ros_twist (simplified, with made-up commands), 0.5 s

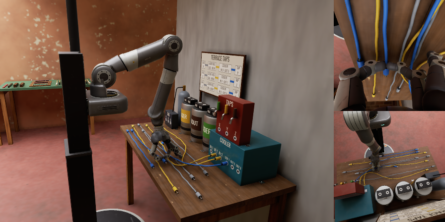R 367 -84 27, 8 -24 -97, 100 6 7, 0, tips 0 -20 158, 30 104 172, 0 2 160, -30 99 174. Base. Camera -150 -1258 696, 40 87 -28, 91 -41 2

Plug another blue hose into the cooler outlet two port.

twist: {linear: {x: 0.000, y: 0.001, z: 0.064}, angular: {x: 0.00, y: 0.00, z: 0.00}}
gripper: {position: 0.000}
thumb: {thumb_x: 0.000, thumb_y: -0.011, thumb_z: 0.009}
index: {index_x: 0.000, index_y: -0.008, index_z: 0.004}
middle: {middle_x: 0.000, middle_y: 0.018, middle_z: 0.020}
ring: {ring_x: 0.000, ring_y: -0.011, ring_z: 0.006}
cmd_vel: {linear: {x: 0.000, y: 0.000}, angular: {z: 0.000}}
